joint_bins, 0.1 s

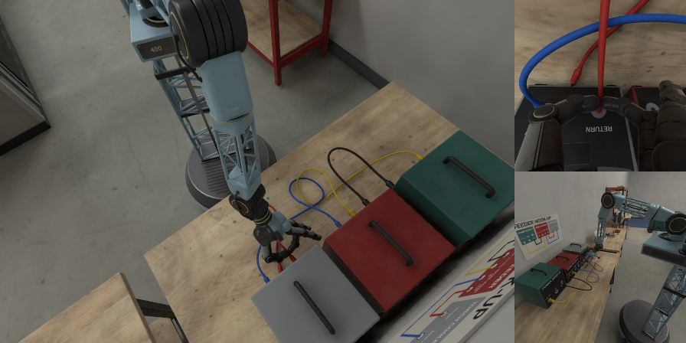R joints -16 70 -7 99 -34 -27 -63, 798 188 935, 49 29 -82, -42 90 6, 1, tips 0 -13 158, 30 106 171, 0 11 161, -30 106 171. Torso joints 836. Base. Camera 1020 143 1952, -47 1 -88, 22 97 -11

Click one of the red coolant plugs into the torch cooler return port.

128 128 128 127 128 129 128 0 128 128 128 128 127 128 128 128 128 128 126 129 128 128 128 128
